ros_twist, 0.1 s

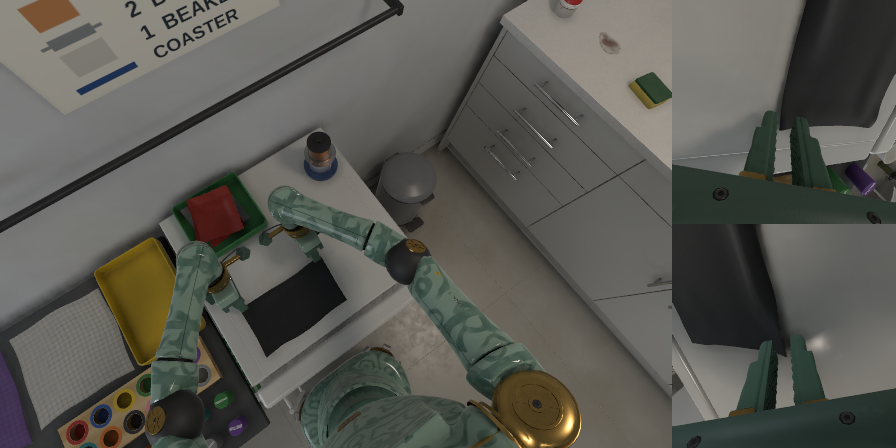R 510 -148 878, -41 -1 -91, 91 -1 -41, 13. L 510 75 880, -41 0 -91, -91 1 41, 13. Base. Camera 307 -72 1795, 25 -18 -95, -58 -82 0

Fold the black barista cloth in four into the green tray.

right_twist: {linear: {x: 0.033, y: -0.004, z: 0.042}, angular: {x: -0.03, y: -0.46, z: -0.01}}
right_gripper: {position: 0.019}
left_twist: {linear: {x: 0.031, y: 0.001, z: 0.050}, angular: {x: 0.00, y: -0.45, z: 0.00}}
left_gripper: {position: 0.019}
cmd_vel: {linear: {x: 0.000, y: 0.000}, angular: {z: 0.00}}
